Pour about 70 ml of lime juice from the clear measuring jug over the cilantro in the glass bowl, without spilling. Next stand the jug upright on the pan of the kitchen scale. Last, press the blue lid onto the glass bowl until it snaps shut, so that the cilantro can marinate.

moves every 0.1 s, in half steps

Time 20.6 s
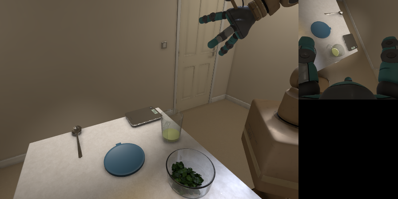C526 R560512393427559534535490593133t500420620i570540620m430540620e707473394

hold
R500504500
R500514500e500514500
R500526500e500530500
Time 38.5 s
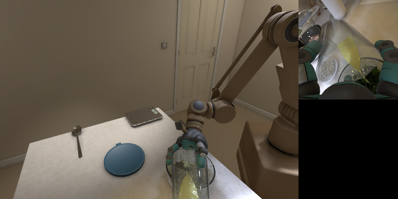C526 R534605340470545416466577554115t500434620i557533620m438536620e615507385

Ri476484499
Ri476484499
Ri477484499
Ri477484499
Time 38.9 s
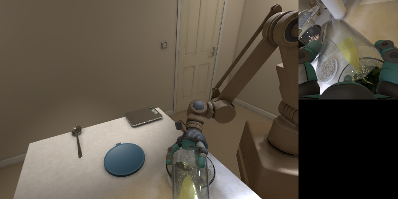C526 R534605340470545416466577554115t500434620i557533620m438536620e615507385

Ri477484499
Ri477484499
Ri477484499
Ri477484499
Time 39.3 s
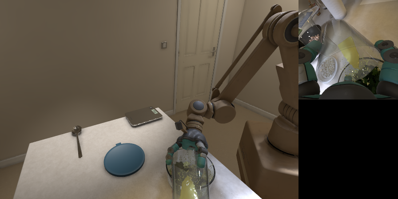C526 R534605340470545416466577554115t500434620i557533620m438536620e615507385

Ri477484499
Ri477484499
Ri477484499
Ri477484499
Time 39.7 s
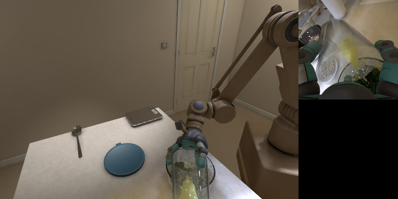C526 R534605340470545416466577554115t500434620i557533620m438536620e615507385

Ri477483499
Ri477483499
Ri477483499
Ri477483499
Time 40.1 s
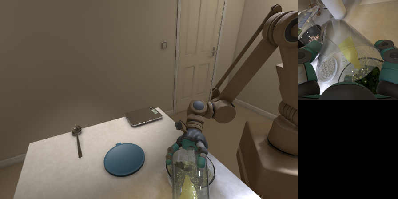C526 R534605340470545416466577554115t500434620i557533620m438536620e615507385

Ri477483499
R500498498500500500500i477483499
R499496496506500499500i477483499
R499494492512500498500i477483499
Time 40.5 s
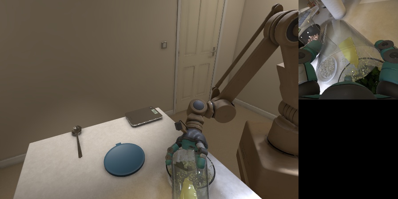C526 R534605339470548418466576556115t500434620i557533620m438536620e616506385

R501494490517500496500i477483499
R502492488519500497500i477483499
R499492490518500499500i477483499
R497494490518500499500i478483499
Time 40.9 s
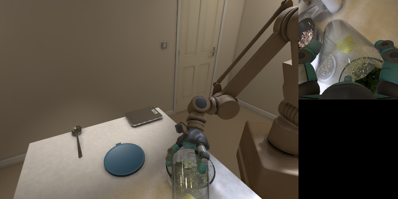C526 R534604337472560425468568566115t500434620i557533620m438536620e622503383

R497494490519500497500i478483499
R499492490519500497500i478483499
R501490496521500497500i478483499
R499482506523500497500i478482499
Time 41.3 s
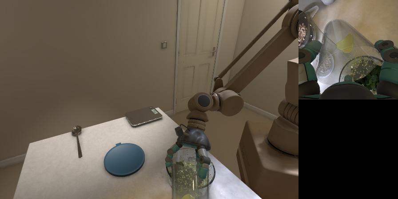C526 R533603336473571435469557576115t500434620i557533620m438536620e627501381

R495464523523500495500i478482498
R492448539523500495500i478482498
R488442553525500497500i478482498
R486446559527500498500i478482499
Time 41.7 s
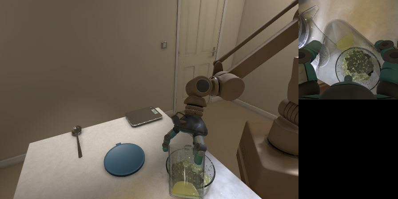C526 R531592345476583450471543585115t500434620i557533620m438536620e636498382

R482452566527500496500i478482499
R479460574529500496500i478482499
R476472583529500496500i478482499
R475482591531502494500i478482498
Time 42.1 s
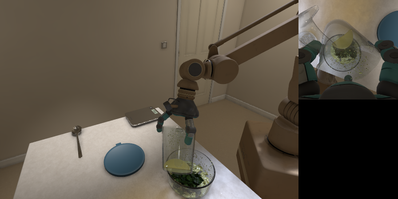C526 R527585361479592468472525592115t500434620i557533620m438536620e638497384

R472490595531502494500i478482498
R470494599531500496500i478482498
R469498601529500496500i478482498
R469502603529500496500i478482498
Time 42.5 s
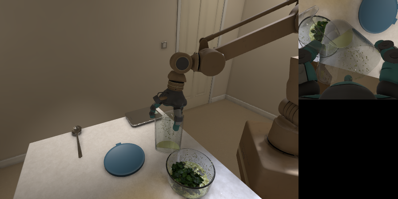C526 R521584382483598489473506596115t500434620i557533620m438536620e634498385

R467508600527500496500i478482499
R467514600527500496500i478482498
R467520600525500496500i478482498
R465524600523500497500i478482498m522487503
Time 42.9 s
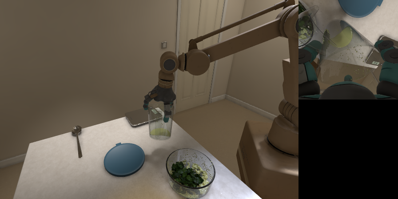C526 R514587403486599507472489595115t500434620i557533620m438536620e625502388

R466530598521500497500i478482498
R466534596520500499500t501520500i478482498
R466538594518500499500i478482498
R466538596516500498500i478482498
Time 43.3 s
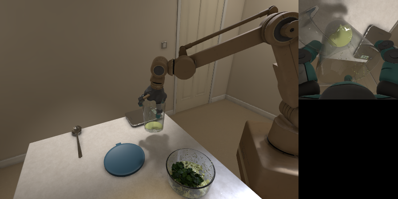C526 R507594423488597521472476593115t500434620i557533620m438536620e615507393

R464536596516500498500i478481498
R464532596514500498500i478481498
R464522596512500498500i478481498
R462512598510500499500i478481498
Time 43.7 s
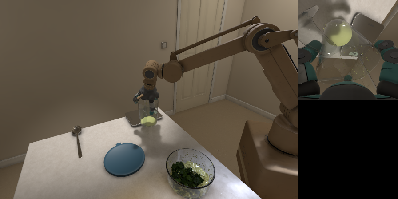C526 R499600443490595530471468590115t500434620i557533620m438536620e605515399

R459502599i478481498
R458496597t501520500i478481498
R461494589502500500500t501520500i478481498m522488503
R465494578t501520500i478481498
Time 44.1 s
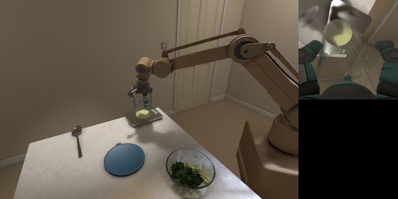C526 R490599462490594532471466590115t500434620i557533620m438536620e597525408

R473494561t501520500i478481498
R482496542t501520500i478481498
R493496521t501520500i478481498
Rt501520500i478481498
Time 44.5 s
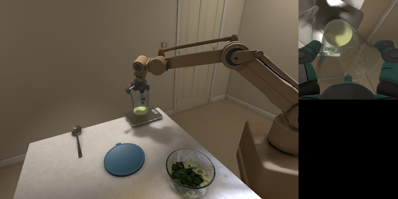C526 R487599470490594532471466590115t500434620i557533620m438536620e592531412

Rt501520500i478481498
Rt501520500i478481499
Rt501520500i478481499m521488503
Rt501520500i478481498
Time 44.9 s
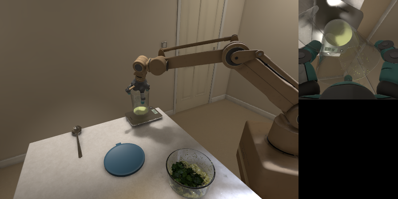C526 R487599470490594532471466590115t500434620i557533620m438536620e593531412

Rt501520500i478481498
Rt501520500i478481498
Ri478481498
Ri478481498
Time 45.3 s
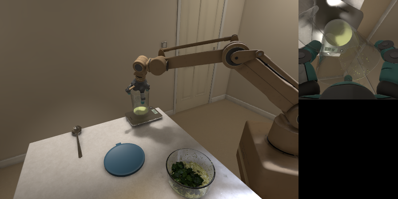C526 R487599470490594532471466590115t500434620i557533620m438536620e593531412

Ri478481498
Ri478481498
Ri478481498
Ri478481498
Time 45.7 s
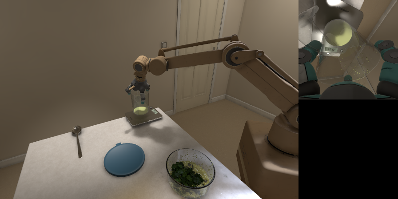C526 R487599470490594532471466590115t500434620i557533620m438536620e593531412

Ri478481498
Ri478481498
Ri478481498
Ri478481498
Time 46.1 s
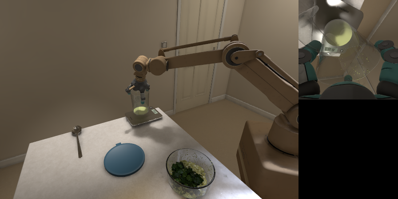C526 R487599470490594532471466590115t500434620i557533620m438536620e593531412

Ri478481498
Ri478481498
Ri478481498
Ri478481498
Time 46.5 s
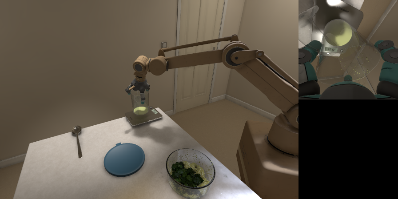C526 R487599470490594532471466590115t500434620i557533620m438536620e593531412

Ri478480498
Ri478480498m520489503
Ri478480498
Ri478480498
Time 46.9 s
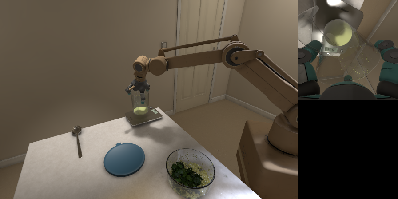C526 R487599470490594532471466590115t500434620i557533620m438536620e593531412

Ri478480498
Ri478480498
Ri478480498
Ri478480498
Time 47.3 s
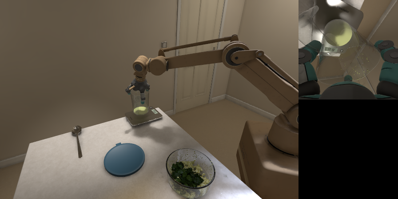C526 R487599470490594532471466590115t500434620i557533620m438536620e593531412

Ri478480498
Ri478480498
Ri478480498
Ri478480498
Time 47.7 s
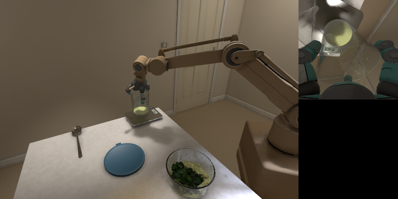C526 R487599470490594532471466590115t500434620i557533620m438536620e593531412

Ri478480498
Ri478480498
Ri478480498
Ri478480498
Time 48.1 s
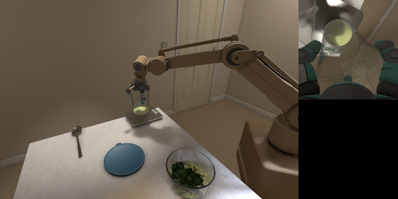C526 R487599470490594532471466590115t500434620i557533620m438536620e593531412

Ri478480498
Ri478480498
Ri478480498
Ri478480498
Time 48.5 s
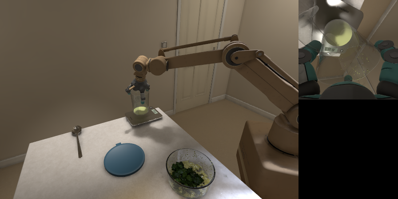C526 R487599470490594532471466590115t500434620i557533620m438536620e593531412

Ri478480498
Ri478480498
Ri478480498
Ri478480498
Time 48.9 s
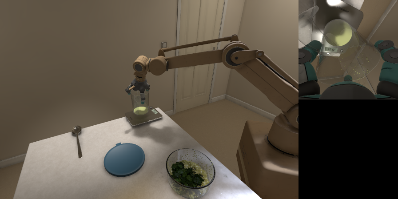C526 R487599470490594532471466590115t500434620i557533620m438536620e593531412

Ri478480498
Ri478480498
Ri478480498
Ri478480498
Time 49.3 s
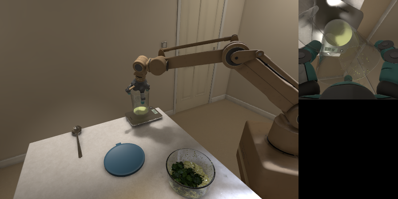C526 R487599470490594532471466590115t500434620i557533620m438536620e593531412

Ri478480498
Rt501521500i478480498
Rt501521500i478480498
Rt501521500i478479498m519489504
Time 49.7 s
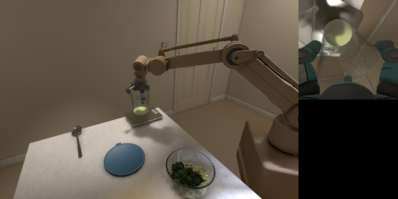C526 R487599470490594532471466590115t500434620i557533620m438536620e593531412

Rt501521500i478479498
Rt501521500i478479498
Rt501521500i477479498
Rt501520500i477479498
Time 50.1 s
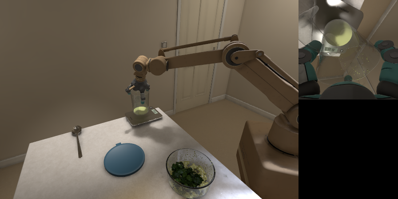C526 R487599470490594532471466590115t500435620i557533620m437536620e593531412

Rt501520500i477479498
Rt501520500i478479498
Rt501521500i478479498
Rt501521500i477479498
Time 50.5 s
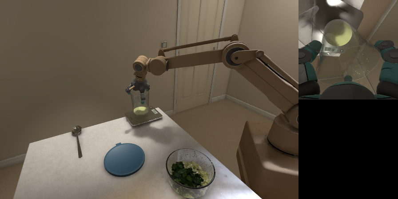C526 R487599470490594532471466590115t500435620i557533620m437536620e593531412

Rt501521500i477479498
Rt501520500i477479498
Rt501520500i478479498
Rt501520500i478479498
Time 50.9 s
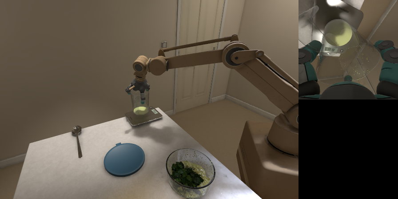C526 R487599470490594532471466590115t500435620i557533620m437536620e593531412

Rt501521500i477479498
Rt501521500i477479498
Rt501521500i477479498
Rt501520500i478479498
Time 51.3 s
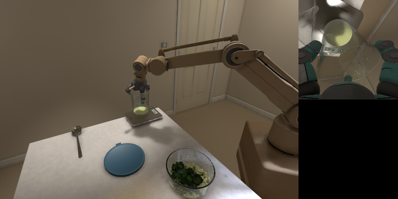C526 R487599470490594532471466590115t500435620i557533620m437536620e593531412

Rt501520500i478479498
Rt501521500i477479498
Rt501521500i477479498
Rt501521500i477479498
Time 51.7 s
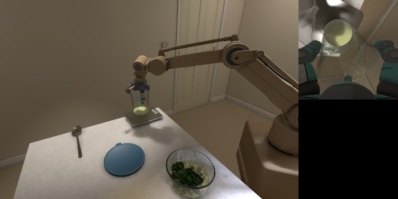C526 R487599470490594532471466590115t500435620i557533620m437536620e593531412

Rt501520500i478479498
Rt501520500i478479498
Rt501521500i477479498
Rt501521500i477479498
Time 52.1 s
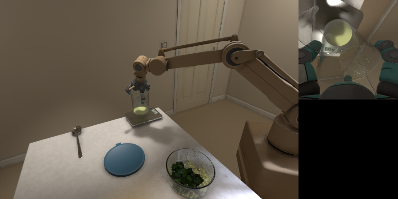C526 R487599470490594532471466590115t500435620i557533620m437536620e593531412

Rt501521500i477479498
Rt501520500i478479498
Rt501520500i478479498
Rt501520500i477479498
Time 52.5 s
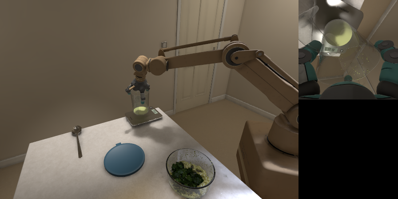C526 R487599470490594532471466590115t500435620i557533620m437536620e593531412

Rt501521500i477479498
Rt501521500i477479498
Rt501520500i478479498
Rt501520500i478479498
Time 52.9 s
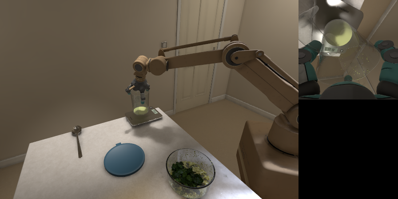C526 R487599470490594532471466590115t500435620i557533620m437536620e593531412

Rt501521500i477479498
Rt501521500i477479498
R500504500t501521500i477479498
R500520500t501520500i478479498
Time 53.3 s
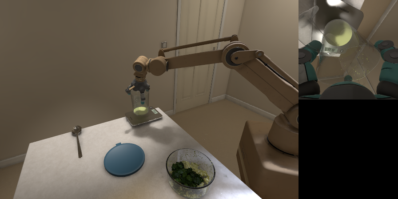C526 R487600470490594532471466590115t500435620i557533620m437536620e592531412

R500532500t501520500i478479498
R500532498t501520500i477479498
R502522498t501521500i477479498
R502510498t501521500i477479498
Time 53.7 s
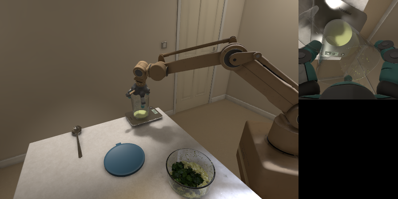C526 R487606470490594532471466590115t500435620i557533620m437536620e591533413

Rt501520500i478479498
Rt501520500i478479498
Rt501521500i477479498
Rt501521500i477479498
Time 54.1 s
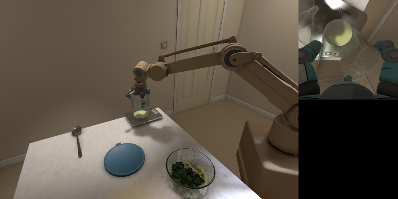C526 R487606470490594532471466590115t500435620i557533620m437536620e591533413

Rt501521500i477479498
R500496500t501520500i478479498
Rt501520500i478479498
R502496500t501520500i477479498
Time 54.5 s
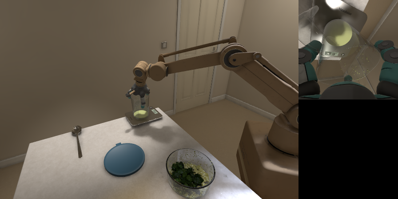C526 R487606470490594532471466590115t500435620i557533620m437536620e591533413

Rt501521500i477479498
Rt501521500i477479498
Rt501520500i478479498
Rt501520500i478479498
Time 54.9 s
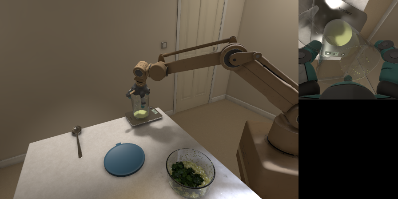C526 R487606470490594532471466590115t500435620i557533620m437536620e591533413

Rt501520500i477479498
R500500500t501519500i477483499m519490504
Rt500508501i490492501m508495503
Rt500499500i500500501m500500501
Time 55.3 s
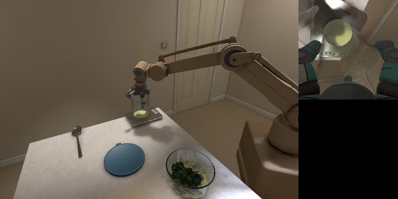C526 R487606470490594532471466590117t500434620i557533620m436537620e591533413

R502496498i501500500
Rm501500500
Rt500499500i499500500m501500501
Rt500498500i501500500m500500501
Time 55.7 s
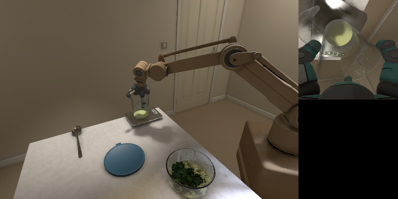C526 R487606470490594532471466590121t500432620i560534620m434538620e591533413

Rt500493500i505503500m497502500
Rt500489500i510506500m497502500
Rt500489500i511506499m497502500
Ri506503500
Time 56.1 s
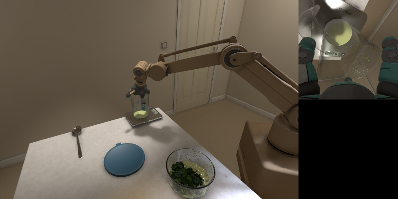C526 R487606470490594532471466590133t500421620i571541619m430541619e591533413

hold
hold
R500500500
hold
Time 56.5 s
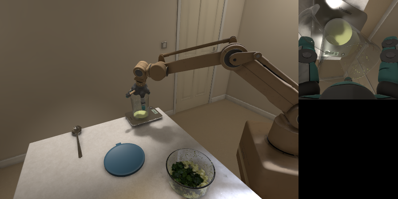C526 R487606470490594532471466590133t500419620i570541619m430540620e591533413

hold
Rm501500499
Rm501500499
Rm501500499
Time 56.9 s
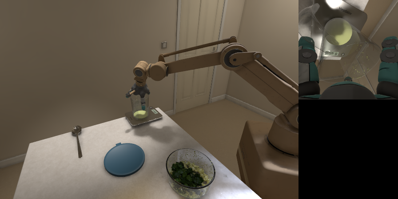C526 R487606470490594533471466590133t500419620i570541619m431540620e591533413

R500502500m500500498
hold
Rm500500497
Rm498501499
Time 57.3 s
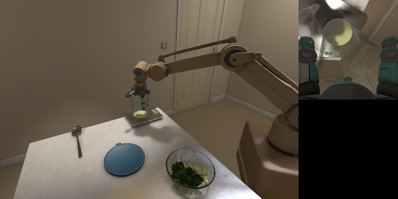C526 R487606470490594532471466590133t500419620i570541619m432539619e591533413

R500498500
hold
hold
hold
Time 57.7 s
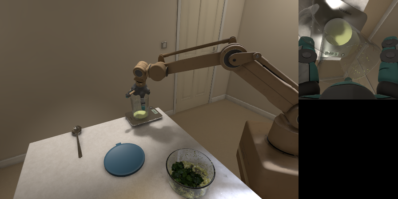C526 R487606470490594532471466590133t500419620i570541619m430540619e591533413

hold
hold
hold
hold
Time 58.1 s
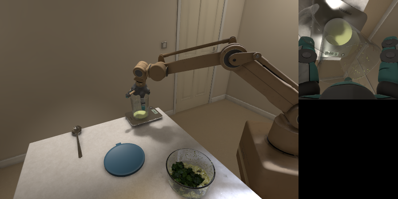C526 R487606470490594532471466590133t500419620i570541619m430540619e591533413

hold
hold
hold
hold
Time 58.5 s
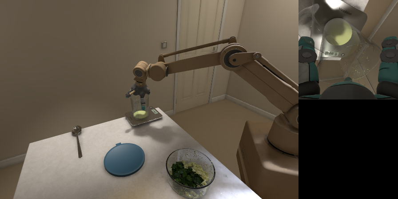C526 R487606470490594532471466590133t500419620i570541619m430540619e591533413

hold
hold
hold
hold
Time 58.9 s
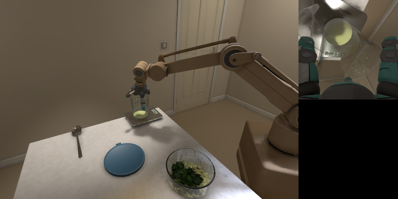C526 R487606470490594532471466590133t500419620i570541619m430540619e591533413

hold
hold
hold
hold
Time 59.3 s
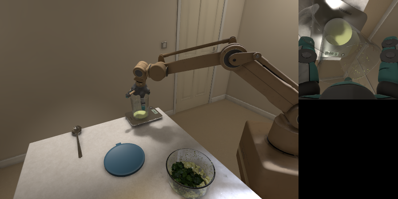C526 R487606470490594532471466590133t500419620i570541619m430540619e591533413

hold
hold
hold
hold
